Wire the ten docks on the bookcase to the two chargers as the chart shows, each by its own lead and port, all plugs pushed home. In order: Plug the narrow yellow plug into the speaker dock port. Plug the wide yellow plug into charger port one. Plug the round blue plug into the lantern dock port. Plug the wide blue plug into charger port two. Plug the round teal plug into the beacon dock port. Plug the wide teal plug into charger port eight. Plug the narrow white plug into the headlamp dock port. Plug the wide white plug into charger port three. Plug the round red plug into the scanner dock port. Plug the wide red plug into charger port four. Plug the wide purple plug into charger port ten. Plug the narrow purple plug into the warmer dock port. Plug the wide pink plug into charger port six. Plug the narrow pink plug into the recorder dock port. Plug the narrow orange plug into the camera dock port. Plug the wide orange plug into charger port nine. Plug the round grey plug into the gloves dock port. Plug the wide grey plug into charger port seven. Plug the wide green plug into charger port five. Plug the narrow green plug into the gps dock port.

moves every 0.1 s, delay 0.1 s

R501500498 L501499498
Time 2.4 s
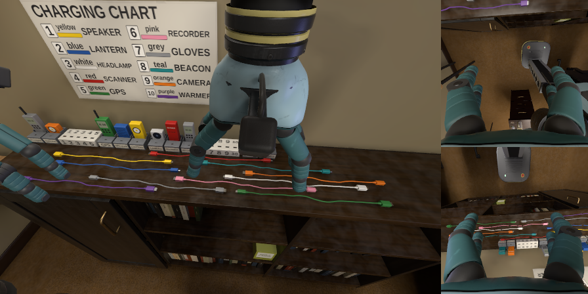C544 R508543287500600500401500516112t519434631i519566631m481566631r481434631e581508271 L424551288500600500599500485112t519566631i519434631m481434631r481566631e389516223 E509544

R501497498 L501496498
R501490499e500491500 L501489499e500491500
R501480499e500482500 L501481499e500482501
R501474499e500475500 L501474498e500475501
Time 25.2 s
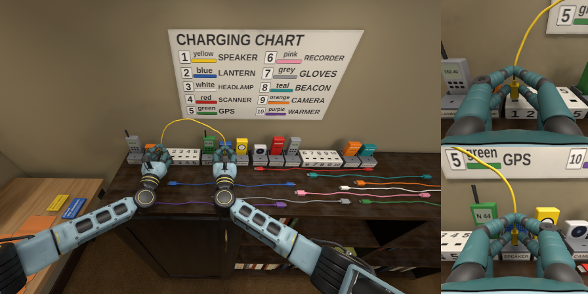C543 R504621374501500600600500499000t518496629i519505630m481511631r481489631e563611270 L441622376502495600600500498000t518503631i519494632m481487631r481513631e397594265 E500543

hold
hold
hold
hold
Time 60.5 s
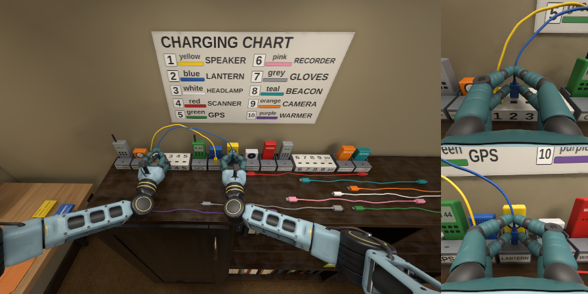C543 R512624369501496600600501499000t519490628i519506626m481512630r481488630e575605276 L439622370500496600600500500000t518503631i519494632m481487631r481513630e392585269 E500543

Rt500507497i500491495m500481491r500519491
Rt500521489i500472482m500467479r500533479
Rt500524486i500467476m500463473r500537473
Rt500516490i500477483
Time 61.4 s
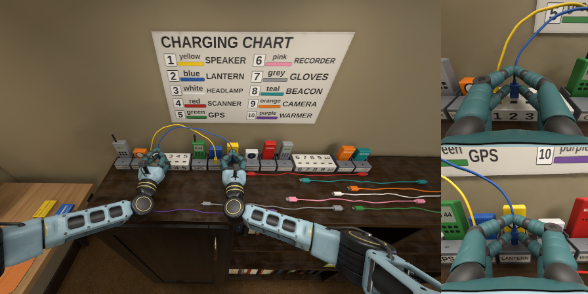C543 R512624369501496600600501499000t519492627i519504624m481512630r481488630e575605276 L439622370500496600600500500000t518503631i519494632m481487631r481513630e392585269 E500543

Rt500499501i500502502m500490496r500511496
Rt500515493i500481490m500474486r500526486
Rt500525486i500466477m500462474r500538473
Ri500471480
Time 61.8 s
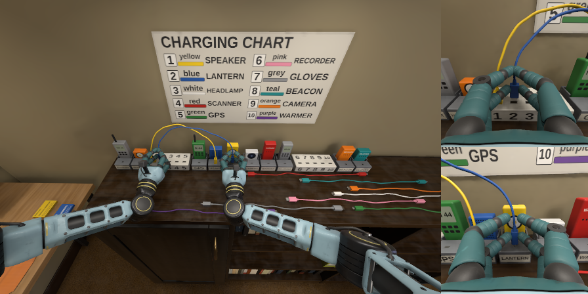C543 R512624369501496600600501499002t519490628i519508626m481512630r481488630e575605276 L439622370500496600600500500000t519503631i519494632m481487631r481513630e392585269 E500543

Rt500513493i500481487m500467478r500533477
Rt500507497i500489494m500475485r500526485
Rt500501500i500498499m500483492r500517491
Rt500494503i500507503m500492497r500508497
Rt500490504i500513505m500499500r500502499
Rt500492503m500498499r500502499
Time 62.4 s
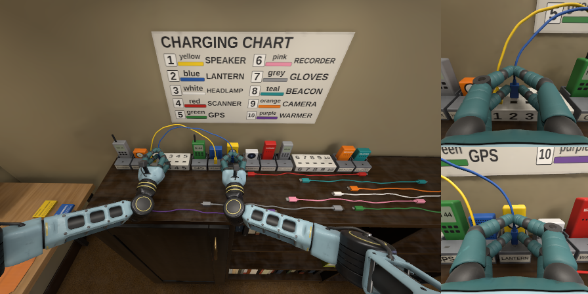C543 R512624369501496600600501499000t519491627i519505625m481512630r481488630e575605276 L439622370500496600600500500000t519503631i519494632m481487631r481513630e392585269 E500543

Rt500507497i500491496m500481491r500519491
Rt500521489i500472483m500467480r500533480
Rt500524486i500466477m500463473r500537473
Rt500516490i500477483
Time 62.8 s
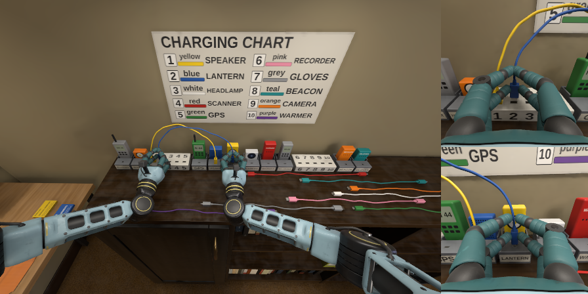C543 R512624369501496600600501499000t519493627i519504625m481512630r481488630e575605276 L439622370500496600600500500000t519503631i519494632m481487631r481513630e392585269 E500543

Rt500510494i500485490m500471481r500530481
Rt500503498i500494496m500479488r500522488
Rt500497501i500503501m500487494r500513494
Rt500491504i500512505m500497499r500503499
Rt500491504i500513505m500498499r500501499
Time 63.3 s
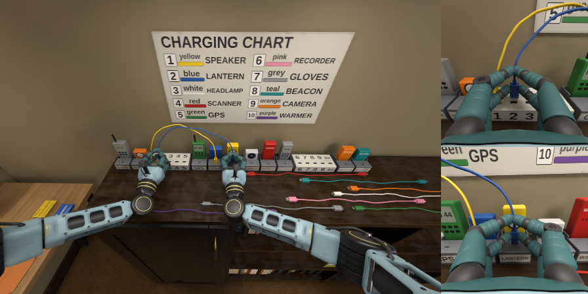C543 R512624369501496600600501499000t519492627i519504624m481512630r481489630e575605276 L439622370500496600600500500000t519503631i519494632m481487631r481513630e392585269 E500543

Rt500500501i500502501m500489496r500510496
Rt500515493i500481490m500474486r500526486
Rt500525485i500466477m500463473r500538473
Rt500520487i500471480
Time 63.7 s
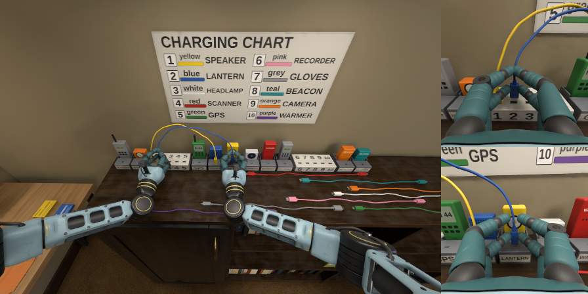C543 R512624369501496600600501499002t519490628i519508626m481512630r481488630e575605276 L439622370500496600600500500000t518503631i519494632m481487631r481513630e392585269 E500543

Rt500513493i500481488m500467478r500533478
Rt500507497i500489494m500475485r500526485
Rt500501500i500498499m500483492r500517492
Rt500494502i500507503m500492497r500508497
Rt500491503i500513505m500499499r500502499
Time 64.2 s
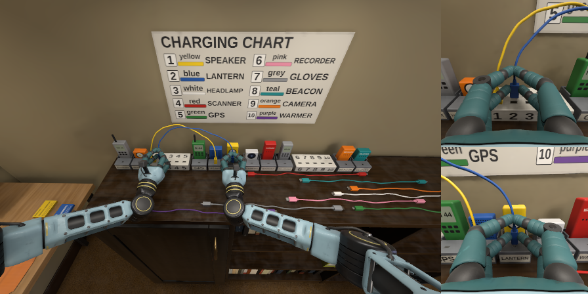C543 R512624369501496600600501499000t519493627i519504624m481511630r481488630e575605276 L439622370500496600600500500000t519503631i519494632m481487631r481513630e392585269 E500543

Rt500492503m500498499r500502499 L501500499
Rt500503499i500496498m500486494r500514494 L500501499
R501500499t500517491i500476486m500471483r500529483 L500502499
Rt500525485i500466476m500463473r500537473 L500503498
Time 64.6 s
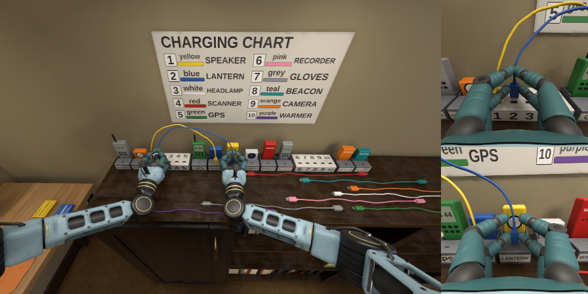C543 R512624369501496600600501499012t519485629i519513628m481513630r481487630e575605276 L439622370500496600600500500000t519503631i519494632m481487631r481513630e392585269 E500543

Rt500518490i500474482m500464474 L501503498
R501501499t500512494i500483490m500469480r500532480 L500504499
Rt500506498i500491496m500476487r500524487
Rt500500501i500500501m500485493r500515493
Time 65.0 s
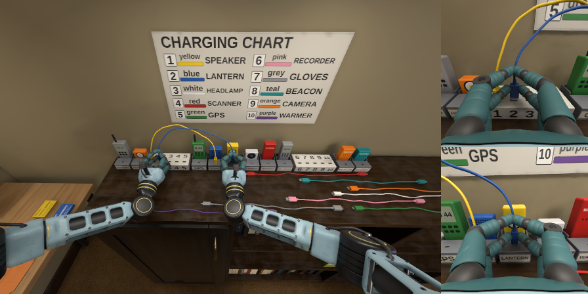C543 R512624369501496600600501499000t519493626i519503623m481511630r481489630e575605277 L439624370500496600600500500000t519503631i519494632m481487630r481513630e393585269 E500543

Rt500494503i500509504m500494498r500506498
R500500499t500491504i500513505m500499500r500502500
Rt500495502i500508503m500495498r500506498
Rt500509495i500487493m500479489r500522489
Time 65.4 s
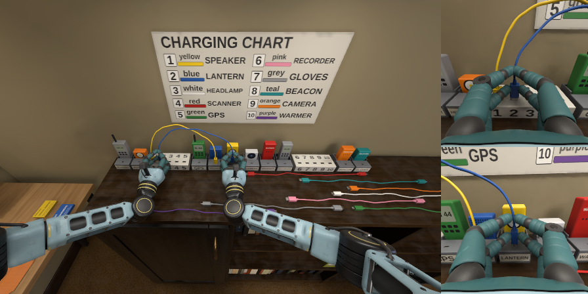C543 R512624369501496600600501499005t519488629i519509627m481512630r481487631e575605277 L439624370500496600600500500000t519503631i519494632m481487630r481513630e393586270 E500543

Rt500522487i500470480m500466477r500535476
Rt500522487i500469478m500463474r500537473
Rt500514492i500480486m500466477r500534476
Rt500508496i500488493m500473484r500527484
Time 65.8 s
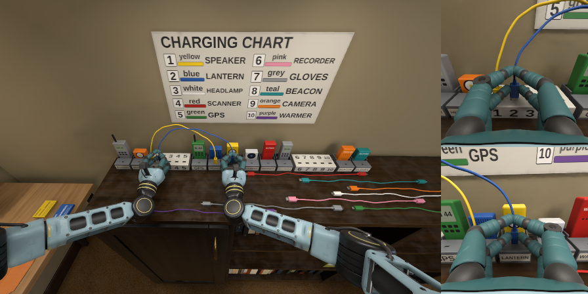C543 R512624369501496600600501499000t519493626i519503624m481511630r481489630e575605277 L439624370500497600600500500000t519503631i519494632m481487630r481513630e393586270 E500543

Rt500502500i500496499m500481491r500519491
Rt500495503i500505503m500490496r500510496
Rt500490504i500513505m500499499r500501499
Rm500498499r500502499
Rt500504498i500496498m500485493r500516493
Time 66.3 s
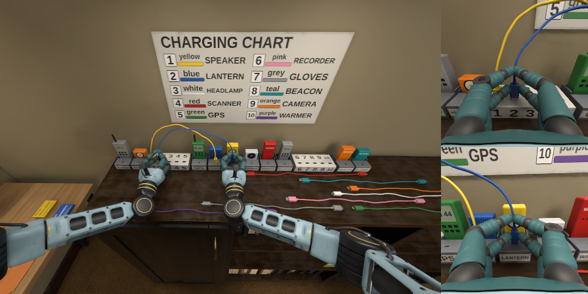C543 R512624369501496600600501499002t519489629i519507626m481512630r481488630e575605277 L439624370500496600600500500000t519503631i519494632m481487630r481513630e393586269 E500543

Rt500504502i500497501m500487496r500513495
Rt500504502i500496501m500486494r500515494
Rt500501503i500498502
Ri500499502m500486493r500514493
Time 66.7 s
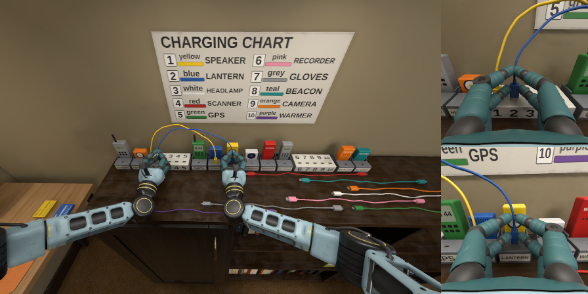C543 R512624369501496600600501499004t519489631i519509628m481512630r481488630e575605277 L439624370500496600600500500000t519503631i519494632m481487630r481513630e393586269 E500543

Ri500500502
Rt500501499
hold
Rt500500499i500501500
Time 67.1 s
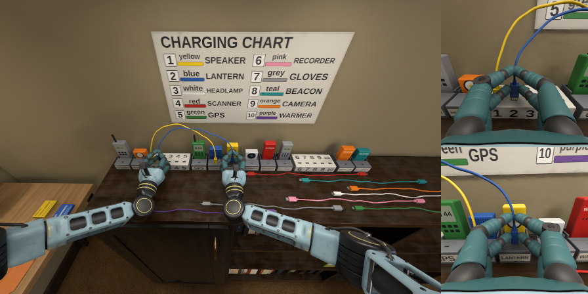C543 R512624369501496600600501499002t519490632i519509630m481512630r481488630e575605277 L439624370500496600600500500000t519503631i519494632m481487630r481513630e393586269 E500543

Ri500501500
hold
hold
hold
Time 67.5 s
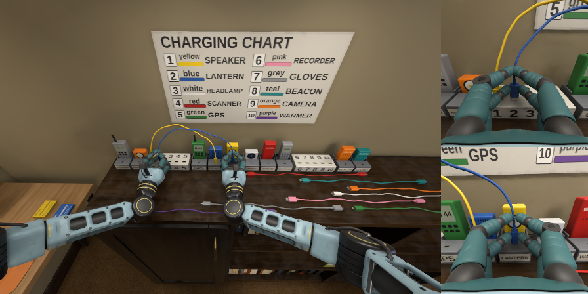C543 R512624369501496600600501499003t519490631i519509631m481512630r481488630e575605277 L439624370500496600600500500000t519503631i519494632m481487630r481513630e393586269 E500543

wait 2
Rm500491496r500509496
R501500499t500504500i500496500m500503501r500497501
R501501499
R500502499
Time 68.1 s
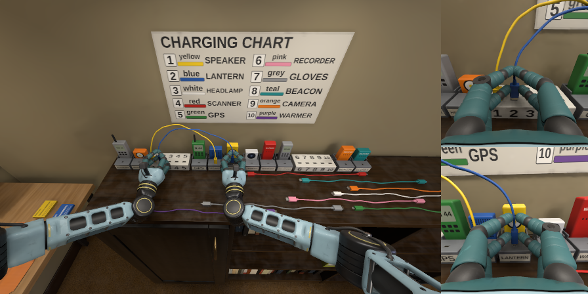C543 R512624369501496600600501499000t519492631i519508631m481513630r481486630e575605277 L439624370500496600600500500000t519503631i519494632m481487630r481513630e393586269 E500543

R500502499t500504501i500496501m500502501
Rt500504500i500495500
Rt500505500
Rt500503499i500496499m500498500r500501500
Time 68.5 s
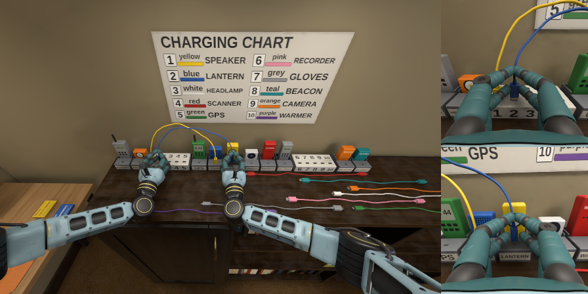C543 R512625369501496600600501499000t519494632i519507632m481515631r481485631e575605276 L439624370500496600600500500000t519503631i519494632m481487630r481513630e393586269 E500543

Rt500510495i500485492m500487495r500512495
Rt500505497i500492496m500494498r500506498
Rt500505498i500492496r500504499
Rt500504498i500493497
